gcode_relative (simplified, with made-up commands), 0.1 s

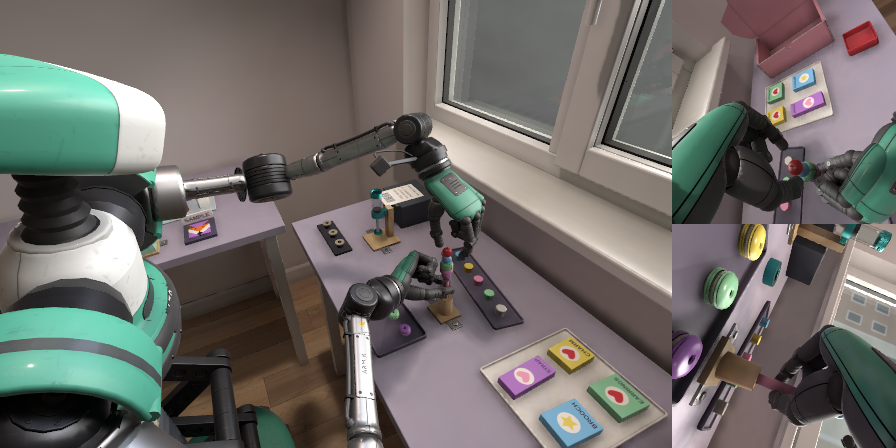R 620 -43 79, 89 -31 -34, 33 94 1, 0, tips 15 35 124, 17 55 125, 6 45 63, -10 42 56, -22 42 51. L 621 -46 179, 0 0 -100, -31 95 0, 19, tips 15 -23 124, 15 -72 125, 6 -43 74, -10 -40 66, -21 -39 60. Base. Camera 289 -452 603, 24 78 -57, 93 -36 -11

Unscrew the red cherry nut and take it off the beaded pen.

T1 G91 G1 X0.0 Y0.0 Z0.0 A0.0 B0.0 C0.0 S0.5
T1 M100 (ring) 0.4 1.7 -0.8
T2 G91 G1 X-0.8 Y0.4 Z-2.6 A0.0 B0.0 C0.0 S14.6
T2 M100 (thumb) 0.1 -2.0 0.1
T2 M100 (index) 0.1 2.4 0.1
